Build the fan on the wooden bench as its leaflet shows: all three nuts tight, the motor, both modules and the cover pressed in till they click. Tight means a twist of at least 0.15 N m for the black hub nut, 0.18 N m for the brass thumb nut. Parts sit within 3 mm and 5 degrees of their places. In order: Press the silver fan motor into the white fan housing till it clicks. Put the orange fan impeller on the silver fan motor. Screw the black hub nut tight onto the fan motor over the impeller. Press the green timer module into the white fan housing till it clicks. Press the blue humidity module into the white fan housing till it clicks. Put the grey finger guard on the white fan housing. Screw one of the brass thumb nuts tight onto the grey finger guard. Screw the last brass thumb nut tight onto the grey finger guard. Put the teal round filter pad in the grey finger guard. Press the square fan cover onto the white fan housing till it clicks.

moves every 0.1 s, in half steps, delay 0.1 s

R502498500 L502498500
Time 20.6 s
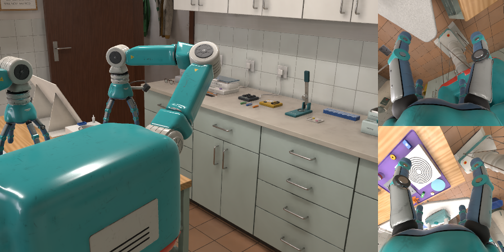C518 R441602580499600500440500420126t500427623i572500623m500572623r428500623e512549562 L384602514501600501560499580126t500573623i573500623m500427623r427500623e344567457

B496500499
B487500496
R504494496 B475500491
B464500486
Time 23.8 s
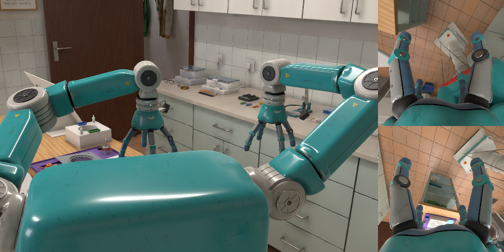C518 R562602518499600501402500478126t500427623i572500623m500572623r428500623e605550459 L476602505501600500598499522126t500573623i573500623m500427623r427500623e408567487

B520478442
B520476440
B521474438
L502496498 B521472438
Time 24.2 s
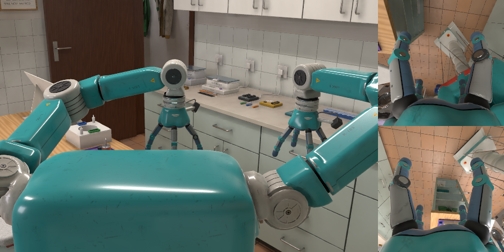C518 R580602504500600501400500502126t500427623i572500623m500572623r428500623e608550436 L493602511501600500600499498126t500573623i573500623m500427623r427500623e424567510

B521470437
B520468436
B520466436
R502496498 B520463437
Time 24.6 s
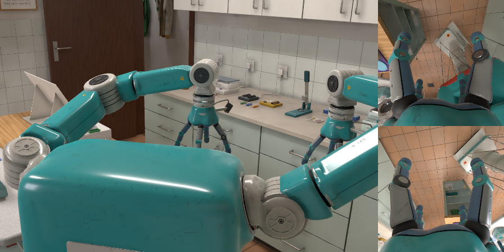C518 R596602485500600501404500527126t500427623i572500623m500572623r428500623e605550412 L513602514501600499596499473126t500573623i573500623m500427623r427500623e446567530

B520461437
B519459437
B518457439
B517454442
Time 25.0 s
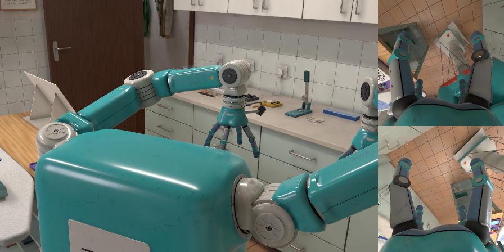C518 R605602466500600501412500547126t500427623i572500623m500572623r428500623e600550396 L531602512501600499588499453126t500573623i573500623m500427623r427500623e465567541

R500498500 B516452444
L502498500 B516450445
B515448449
B514446452
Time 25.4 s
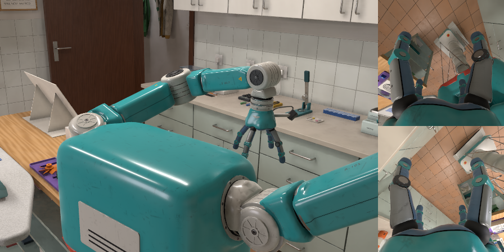C518 R610602445500600501425500566126t500427623i572500623m500572623r428500623e589550378 L549602507500600499575499434126t500573623i573500623m500427623r427500623e492567551

B513443455
B512442459
B510440462
B509438467
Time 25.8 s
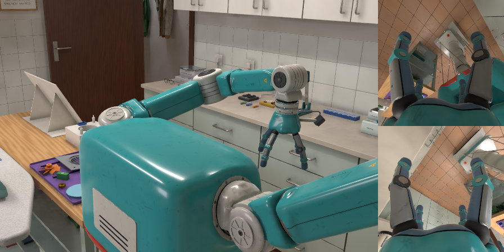C518 R611602425500600501441500581126t500427623i572500623m500572623r428500623e574550363 L565602499500600499559499419126t500573623i573500623m500427623r427500623e521567554

B509436473
B508434477
R502498500 B508433480
B510431486
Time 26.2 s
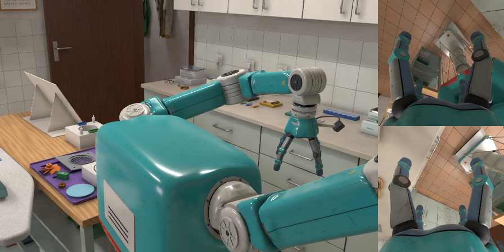C518 R608602412500600501453500588126t500427623i572500623m500572623r428500623e562550355 L572602491500600499547499412126t500573623i573500623m500427623r427500623e537567551

B511430492
B511430496
B510429502
R496496500 L496496500 B509428508
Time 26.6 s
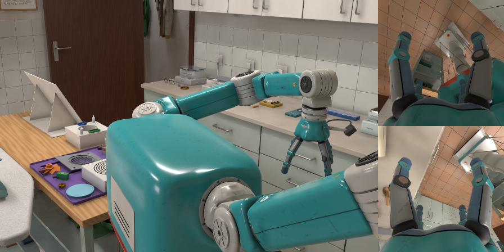C518 R607602405500600501460500591126t500427623i572500623m500572623r428500623e556550352 L577602487500600499540499409126t500573623i573500623m500427623r427500623e546567550

B507428513
R498496500
hold
hold
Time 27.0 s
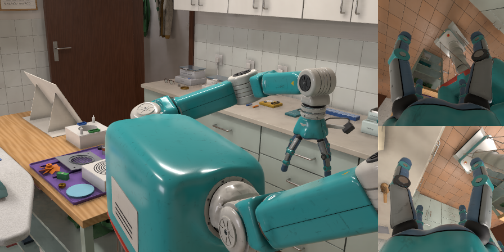C518 R611602413500600500454500589126t500427623i572500623m500572623r428500623e564549356 L576602493500600499546499411126t500573623i573500623m500427623r427500623e541567553

R496496494
hold
hold
hold
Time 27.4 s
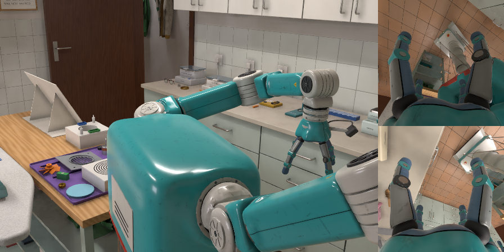C518 R606602404501600501461500592126t500427623i572500623m500572623r428500623e555550352 L577602486500600499539499408126t500573623i573500623m500427623r427500623e547567549

R502498504
hold
R496496498
R498498496 L498496496 B501500499
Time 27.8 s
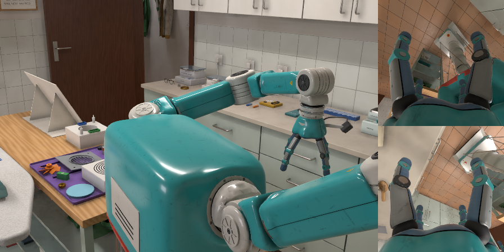C518 R609602410500600500455500590126t500427623i572500623m500572623r428500623e562549355 L576602491500600499545499411126t500573623i573500623m500427623r427500623e542567552

R500498498
R505498510500498500500 L498500506500498500500
R501494510 L497496510
R502498504 L498498504
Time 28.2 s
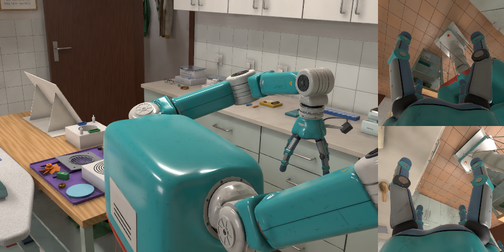C518 R611602412500600501454500589126t500427623i572500623m500572623r428500623e563548357 L575602492500600499546499411126t500573623i573500623m500427623r427500623e541567553

R493498488500502500500 L499496490500502500500
B504500504
B508500507
B512500512
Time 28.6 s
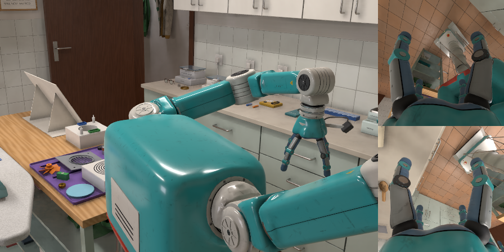C518 R612602412501600501454500589126t500427623i572500623m500572623r428500623e565549357 L576602492500600499546499411126t500573623i573500623m500427623r427500623e542567553

B515500519
B519501525
R496496498 L496496498 B524502530
L498498502 B528503533
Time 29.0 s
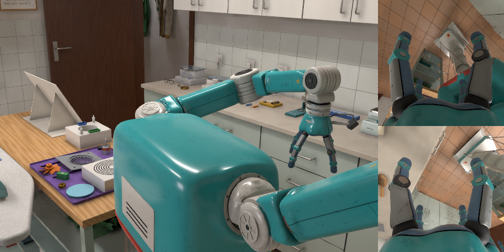C518 R622602422501600501449500586126t500427623i572500623m500572623r428500623e579549364 L583602500500600499551499414126t500573623i573500623m500427623r427500623e545567559

B532504536
B536504538
B540505538
B543507538
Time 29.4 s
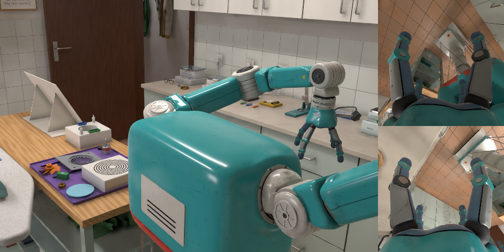C518 R641602446500600501439500579126t500427623i572500623m500572623r428500623e605549383 L592602518500600499561499421126t500573623i573500623m500427623r427500623e548567572

B547508538
B550508534
B553508533
B556509533
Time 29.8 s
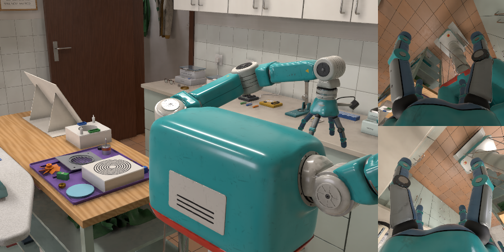C518 R662602482500600501427500568126t500427623i572500623m500572623r428500623e637549414 L602602545501600499573499432126t500573623i573500623m500427623r427500623e550567591

B559510536
B562511539
B564512541
B566513543
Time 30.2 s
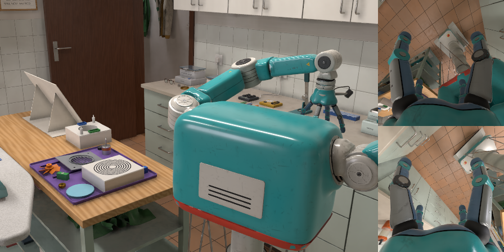C518 R681602525500600501416500554126t500427623i572500623m500572623r428500623e667549454 L611602578501600499584499446126t500573623i573500623m500427623r427500623e551567613

B568514544
B571515545
R498496502 B573516547
L498498502 B574517548
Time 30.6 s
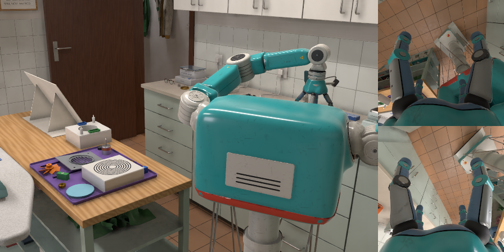C518 R692602578500600501407500537126t500427623i572500623m500572623r428500623e693549505 L613602615501600499593499463126t500573623i573500623m500427623r427500623e547567638

B576518549
B577519548
B578520549
B578520550
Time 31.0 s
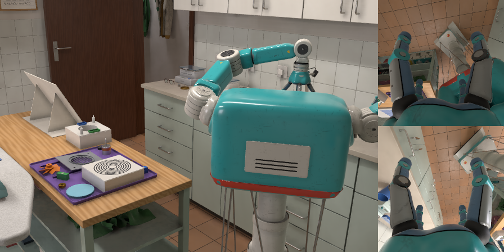C518 R692602635500600501401500517126t500427623i572500623m500572623r428500623e708549564 L607602655501600500599499484126t500573623i573500623m500427623r427500623e538567664

B578522549
B577523549
B576524548
B576525547
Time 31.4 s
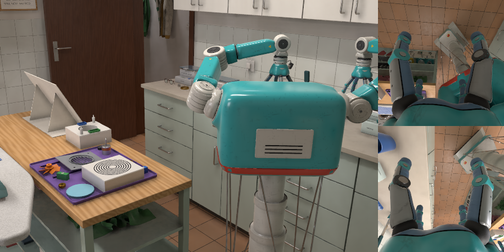C518 R683602685500600500400500498126t500427623i572500623m500572623r428500623e712549611 L596602689501600500600499502126t500573623i573500623m500427623r427500623e528567682

B574526546
B572527545
B569527542
B567528539
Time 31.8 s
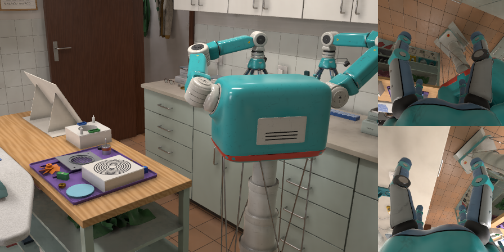C518 R659602743500600500403500475126t500427623i572500623m500572623r428500623e703549685 L573602727501600500597499525126t500573623i573500623m500427623r427500623e506567707

B565530537
B562530536
B559531534
B556532531
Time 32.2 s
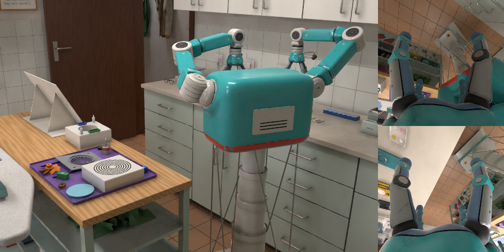C518 R632602784499600500409500459126t500427623i572500623m500572623r428500623e685549734 L550602753501600500591499541126t500573623i573500623m500427623r427500623e488567722

B553533527
B549534524
B545535522
R502496496 B541536518
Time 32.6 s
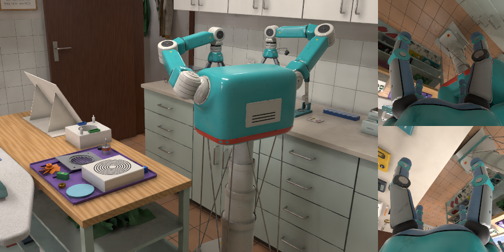C518 R605602813500600500416500446126t500427623i572500623m500572623r428500623e665549771 L528602771501600500584499554126t500573623i573500623m500427623r427500623e471567731

B538537514
B534537511
B529538508
B524539504
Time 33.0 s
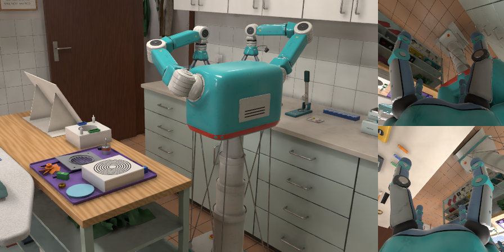C518 R583602832500600500422500438126t500427623i572500623m500572623r428500623e647549796 L511603783501600500578499562126t500573623i573500623m500427623r427500623e458567737

B520539499
B516540495
R504498496 B511541492
B507541488
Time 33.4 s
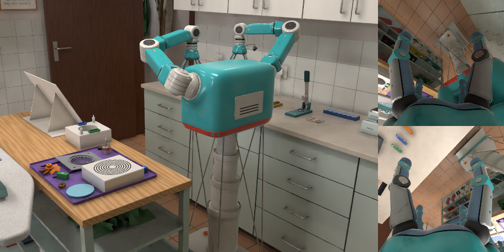C518 R572602840500600500425500434126t500427623i572500623m500572623r428500623e638549807 L503602787501600500575499566126t500573623i573500623m500427623r427500623e453567739

B504542484
B503542484
B508541500
B518542519
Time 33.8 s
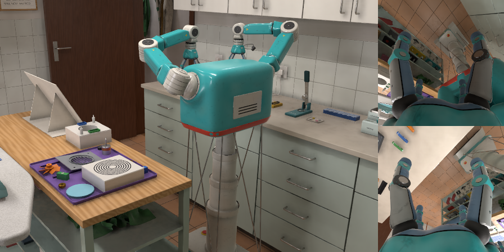C518 R568602842499600500426499432126t500427623i572500623m500572623r428500623e633549812 L500602788500600501574499568126t500573623i573500623m500427623r427500623e449567739

R490498505 B529541527
B537539534
R502498502 B541540541
L502496498 B542541540
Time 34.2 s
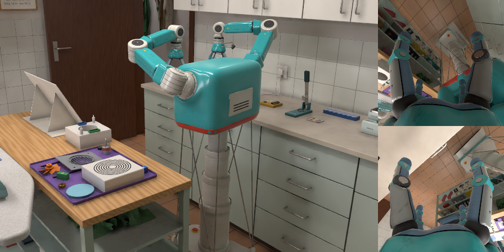C518 R534602856499600500438499421126t500427623i572500623m500572623r428500623e604549837 L476602791501600501561499579126t500573623i573500623m500427623r427500623e435567734

B539542534
B532542523
B523544505
B514545488
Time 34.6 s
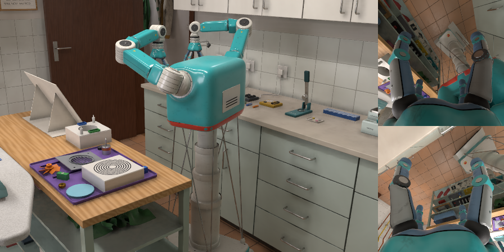C518 R505602864500600500450500414126t500427623i572500623m500572623r428500623e578549854 L456603792501600500550499587126t500573623i573500623m500427623r427500623e424567729

L510494495
R508496497
hold
hold
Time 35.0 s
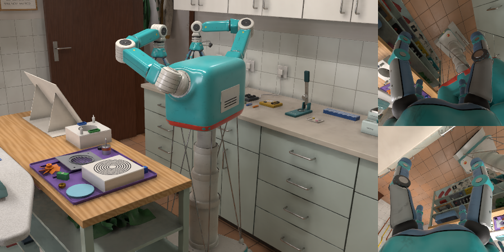C518 R511602864499600500446500416126t500427623i572500623m500572623r428500623e583549852 L459602794501600501554499584126t500573623i573500623m500427623r427500623e424567733

hold
R502496498
hold
hold
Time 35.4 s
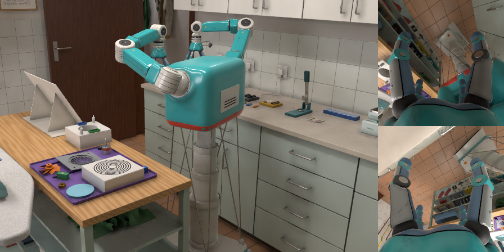C518 R511602864499600500446500416126t500427623i572500623m500572623r428500623e582549852 L459602794501600501554499584126t500573623i573500623m500427623r427500623e424567733

L500498496t500499500i499500500m500501500r501500500 B500500500
L495502484t500491500i491500500m500509500r509500500e489492485
L489506467t500488500i488500500m500512500r512500500e477484468
R506498500500502500500 L487512459500502500500t500489500i489500500m500511500r511500500
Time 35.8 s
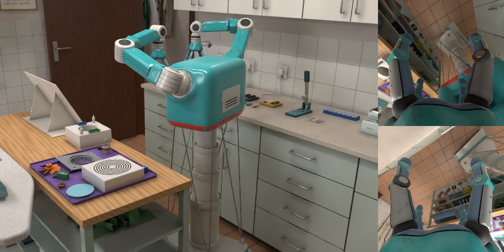C518 R510602863499600500447500415126t500427623i572500623m500572623r428500623e582549852 L458603789501600501553499585116t500565624i565500624m500436624r435500624e422566729

R506500502 L480516451t500492500i489500500m500511500r511500500
L475520430t500494500i489500500m500511500r511500500
R502496496 L465524412t500495500i489500500m500511500r511500500
R496496496 L459530407t500495500i489500500m500511500r511500500
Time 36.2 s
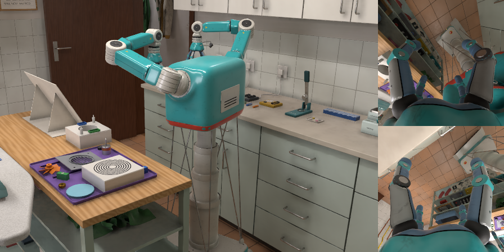C518 R512602864499600500446500416126t500427623i572500623m500572623r428500623e583550852 L452609775501600501554499584093t500555624i551500623m500449624r449500623e411569717

R496498500500498500500 L459530407t500494500i489500500m500511500r511500500
L463528407t500492500i489500500m500511500r511500500
R502496498 L465528404t500491500i488500500m500512500r512500500
L463528405t500491500i488500500m500512500r512500500
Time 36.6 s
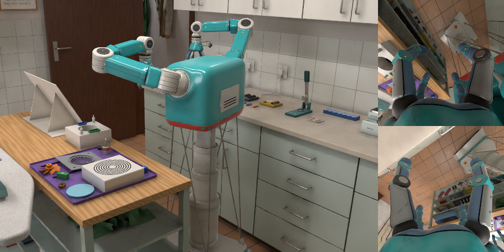C518 R511602864499600500446499416126t500427623i572500623m500572623r428500623e583549852 L443616755501600501554499584072t500546624i539500624m500461624r461500624e402575696

L461530407t500491500i487500500m500513500r513500500
L461530409t500488500i487500500m500513500r513500500
L461528409t500487499i487500499m500513499r513500499
L463528407t500487499i493500499m500507499r507500499e515508377
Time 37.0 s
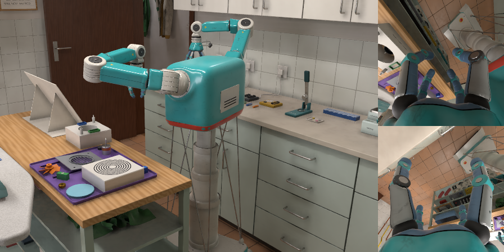C518 R511602864499600500446499416126t500427623i572500623m500572623r428500623e583549852 L434624734501600501554499584043t500533623i524500624m500476624r476500624e399580671

L463530407t500487500i494500500m500506500r506500500
L463530407t500493500i499500500m500501500r501500500
L461528407t500495497i487500495m500513495r512500495
L461530407t500497500i498500500m500502500r502500500
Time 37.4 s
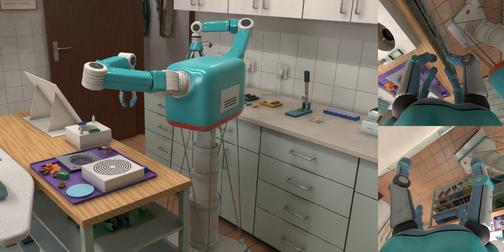C518 R511602864499600500446499416126t500427623i572500623m500572623r428500623e583549852 L425631713500600501554499584025t500521622i517500622m500483622r483500622e408580643

L463530407t500494498i492500497m500508497r508500497
L463530407t500488495i486500492m500514492r515500492
L461528407t500499501i504500501m500496501r497500501
L461530407t500501501i501500501m500499501r499500501
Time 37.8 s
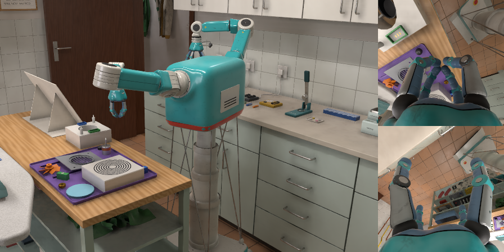C518 R511602864499600500446500416126t500427623i572500623m500572623r428500623e583549852 L416638693500600501554499584007t500512620i508500618m500491619r492500618e427573622

L463530407t500505504i510500505m500491505r490500505
L465526414m500494503
L470522428t500502501m500495502
L480514449
